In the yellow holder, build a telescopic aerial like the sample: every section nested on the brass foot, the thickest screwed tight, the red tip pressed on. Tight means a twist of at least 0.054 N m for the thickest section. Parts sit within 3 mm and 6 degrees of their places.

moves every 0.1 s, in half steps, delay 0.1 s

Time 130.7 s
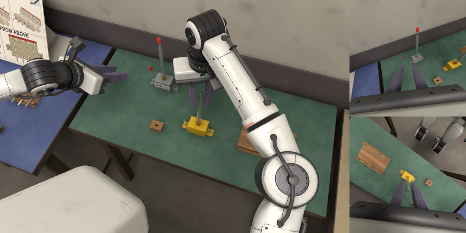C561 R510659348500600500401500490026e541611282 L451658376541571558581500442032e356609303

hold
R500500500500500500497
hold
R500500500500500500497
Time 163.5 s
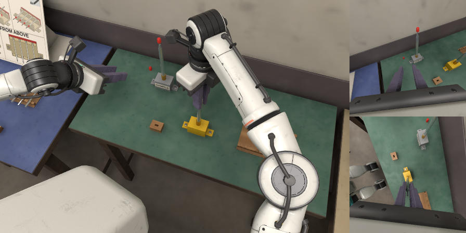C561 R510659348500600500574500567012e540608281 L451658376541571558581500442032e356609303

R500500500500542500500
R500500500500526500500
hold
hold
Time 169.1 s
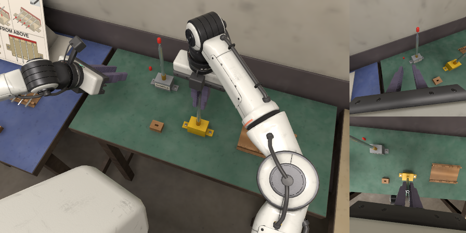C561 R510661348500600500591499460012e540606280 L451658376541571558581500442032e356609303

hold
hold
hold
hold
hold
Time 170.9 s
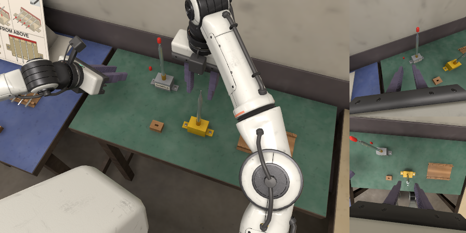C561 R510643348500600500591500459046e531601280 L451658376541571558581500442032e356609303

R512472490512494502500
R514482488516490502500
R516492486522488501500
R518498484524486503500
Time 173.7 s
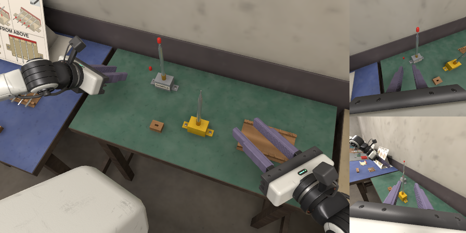C561 R534636318454529584588505547046e594635195 L451658376541571558581500442032e356609303

R508500486514492502500
R508500488510494500500
R506500492506496500500
R502500496504498500500
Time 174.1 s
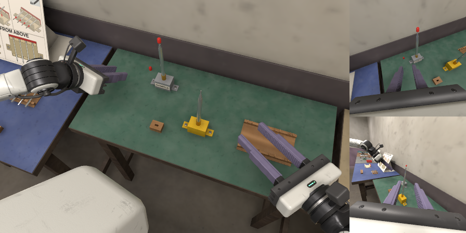C561 R536636315448519583585500553046e593637188 L451658376541571558581500442032e356609303

hold
R500500500
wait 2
L500502502
L502504506
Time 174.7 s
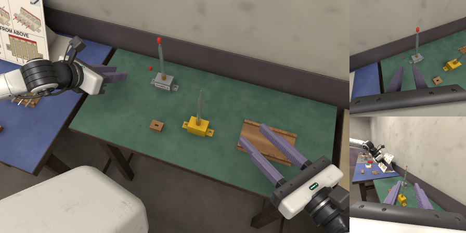C561 R536636314448518583585500553046e592638187 L451658376541571558581500442032e356609303

L504506508
L504510512
L504516516
L507520518
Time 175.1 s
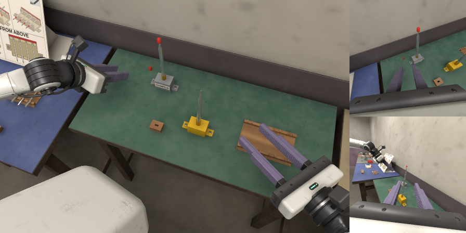C561 R536636314448518583585499553046e592638187 L452659377541571558581500442032e358609304

L511522522
L513528526
L515532532
L515534536
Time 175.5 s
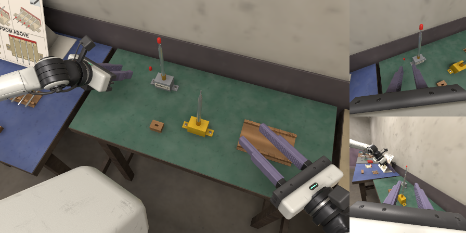C561 R536636314448518583585499553046e592638187 L454664382541571558581500442032e361610307

L517532538
L517532538
L515532536
L513532536
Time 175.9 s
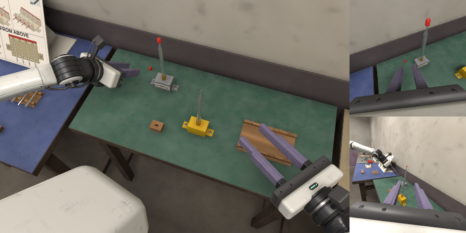C561 R536636314448518583585499553046e592638187 L458672390541571557581500442032e367613313

L515530536
L517528536
L515526538
L513526538
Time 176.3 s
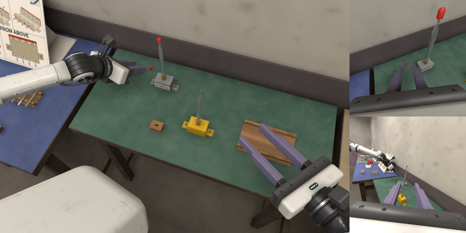C561 R536636315448518583585499553046e592638187 L461679398541571557581500442032e374616317

L513530534
L515534532
L515534528
L515532526
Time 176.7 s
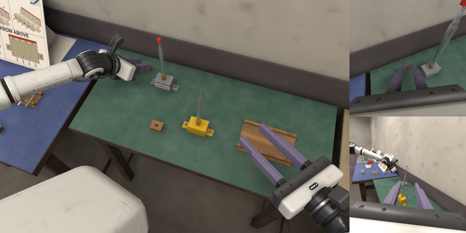C561 R536636314448518583585499553046e592638187 L465686406541571557581500442032e381621321

L511528522e526512509
L511524518
L508520514
L506516510
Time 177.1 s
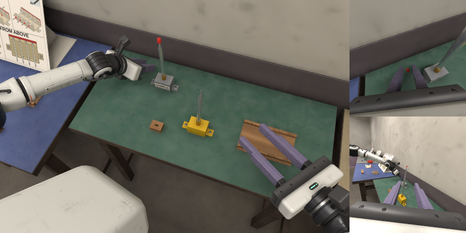C561 R536636314448518583585499553046e592638187 L467692411541571558581500442032e387625323

L504510508
L500506506
hold
L500500502
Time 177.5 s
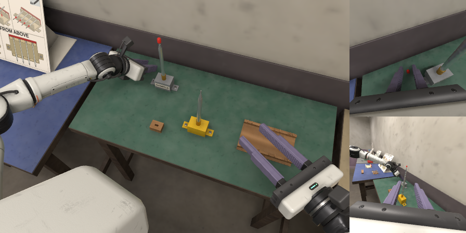C561 R536636315448518583585499553046e592638187 L468695413541571558581500442032e389627324

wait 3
L500502500500500500497
L500504500
L500506500
L502508500
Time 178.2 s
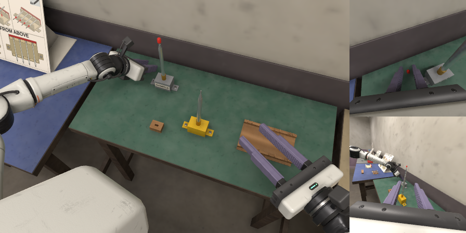C561 R536636315448518583585499553046e592638187 L468695413541571558581500442032e389627324

L502508500
L500504500500500500497
hold
L500500500500500500497
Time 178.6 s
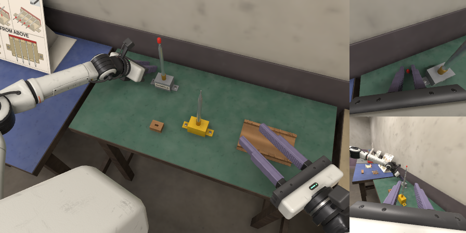C561 R536636315448518583585499553046e592638187 L469697413541571558581500442026e390628324

hold
L500500500500500500497
hold
L500500500500500500497
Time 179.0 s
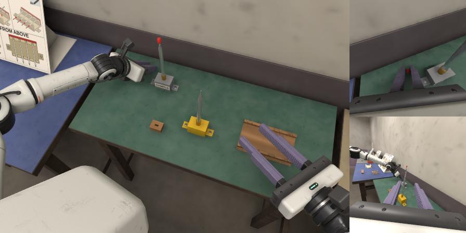C561 R536636315448518583585499553046e592638187 L469697413541571558581500442020e390628324

hold
L500500500500500500497
hold
L500500500500500500497
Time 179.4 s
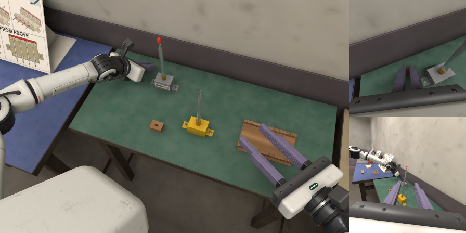C561 R536636315448518583585499553046e592638187 L469697413541571558581500442014e390628324

hold
L500500500500500500497
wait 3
L500500500500500500496
hold
L500498500
L500494500
L500490500
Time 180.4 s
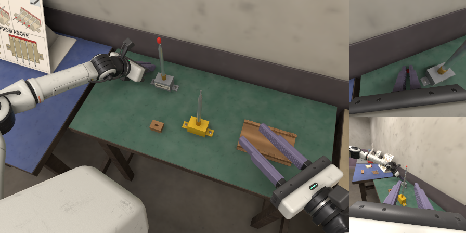C561 R536636315448518583585499553046e592638187 L469697413541571558581500442011e389628324

L500486500
L498480496
L496476494
L494474488
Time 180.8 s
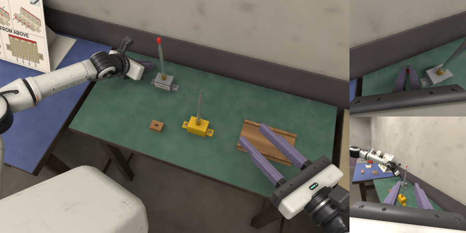C561 R536636315448518583585499553046e592638187 L468694413541571558581500442011e389626324

L494472484
L491468480
L491466478
L493466472
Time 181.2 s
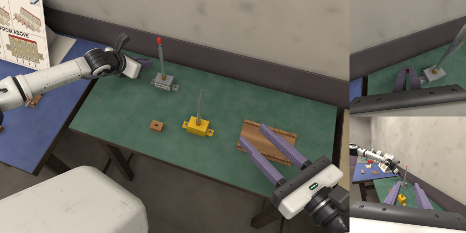C561 R536636315448518583585500553046e592638187 L467687410541570558581500442011e385622322

L493464468
L495464466
L495464468
L495464466
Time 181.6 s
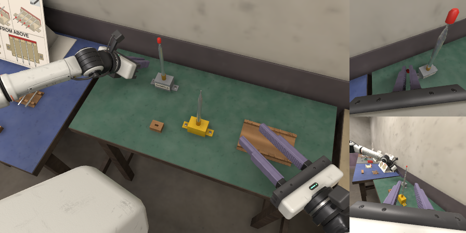C561 R536636314448518583585499553046e592638187 L465679403541570558581500442011e379617319

L493462464e478474483
L493462464e482472483
L493462464
L493464466
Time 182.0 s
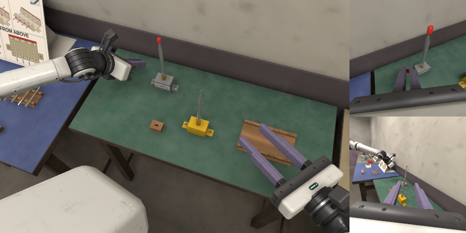C561 R536636314448518583585499553046e592638187 L464670395541570558581500442011e374612315

L495464468
L499468466
L503470466
L509472468
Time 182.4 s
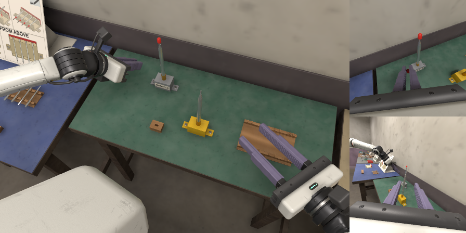C561 R536636315448518583585499553046e592638187 L463663387541570558581500442011e370608312

L515472470
L521474471
L527476471
L531476473
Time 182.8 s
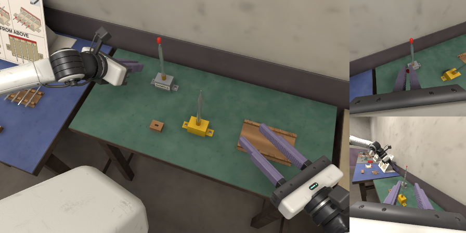C561 R536636315448518583585499553046e592638187 L466656380541570558581500442011e370605310

L535476473
L537478473e528474499
L539478473
L539476475
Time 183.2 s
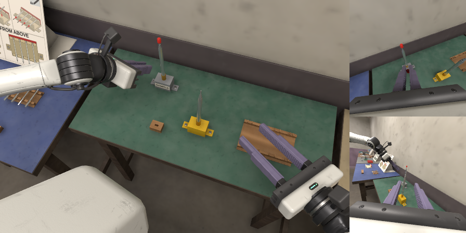C561 R536636315448518583585499553046e592638187 L473651374541571558582500442011e375600310

L539478475
L537480475
L539480477
L539482477
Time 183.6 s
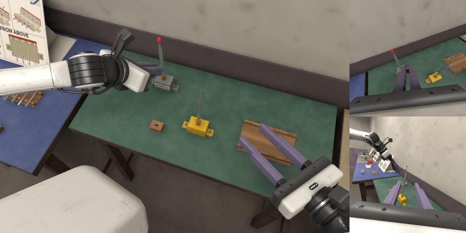C561 R536636315448518583585499553046e592638187 L482646368541571558581500442011e382596310

L537482475
L539478473
L541478473
L541476473e538478489
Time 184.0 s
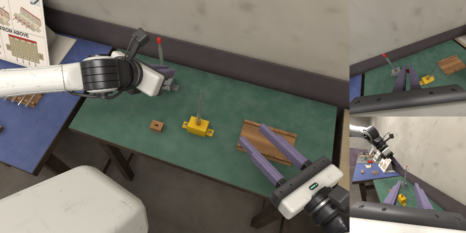C561 R536636315448518583585499553046e592638187 L491642363541571558581500442011e389592310

L537476473
L537480475
L539486477
L539492479
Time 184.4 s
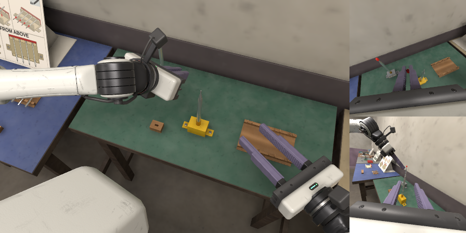C561 R536636314448518583585499553046e592638187 L499637357541571558581500442011e398588308

L535496479
L531500481
L528502483
L524506489
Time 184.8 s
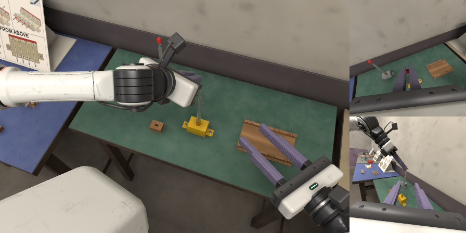C561 R536636315448518583585499553046e592638187 L507636352541571558581500442011e405586307

L520508493
L512510496
L504512496
L500510496
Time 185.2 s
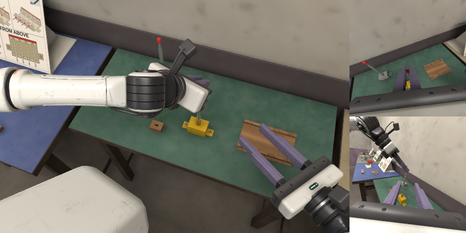C561 R536636315448518583585499553046e592638187 L512637350541571558581500442011e409586307

L500506498
hold
hold
hold
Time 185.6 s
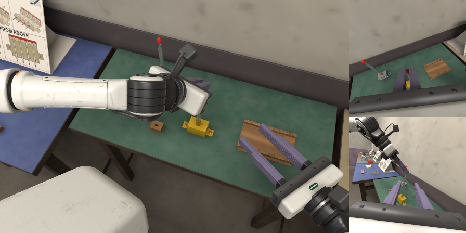C561 R536636315448518583585499553046e592638187 L512639350541571558581500442011e409587307

hold
L498502500
hold
L498502500
L498504498
hold
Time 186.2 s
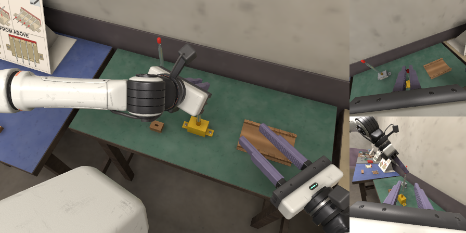C561 R536636315448518583585499553046e592638187 L511639350541571558581500442011e409587307

hold
hold
L500504500
L500506500
L500508500
